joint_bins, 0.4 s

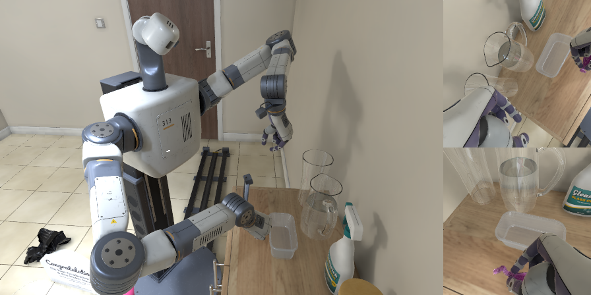R joints 72 35 -96 112 -107 47 -117, 405 29 883, -52 33 -79, 81 49 -32, 0, tips 16 35 124, 16 55 125, 7 45 63, -10 42 56, -22 42 51. L joints -48 130 63 129 106 -87 77, 361 199 1090, -52 9 -85, -85 -16 50, 9, tips 15 -30 124, 15 -63 125, 6 -44 74, -10 -40 66, -22 -39 60. Torso joints 709. Base. Camera 715 -547 1591, -51 68 -53, 81 59 -2

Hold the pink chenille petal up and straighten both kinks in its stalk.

123 120 143 111 190 136 122 0 128 128 128 128 128 128 128 128 128 128 128 128 128 128 128 127 132 128 126 128 130 130 25 128 128 128 128 128 128 128 128 128 128 128 128 128 128 128 128 128 128 128
